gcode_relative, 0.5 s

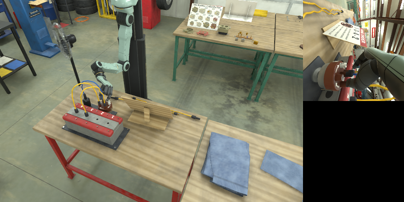R 634 -94 165, 70 -14 -70, 37 91 19, 25, tips 20 25 149, 20 87 150, 8 52 86, -14 48 80. Base. Camera 1749 381 1186, -73 -8 -67, -9 100 -2

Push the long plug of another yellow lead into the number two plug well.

G91 G1 X-35.4 Y36.7 Z36.1 A10.3 B9.3 C-10.0 S23.4
M100 (thumb) -0.8 1.4 0.3
M100 (middle) 0.2 -0.1 1.1
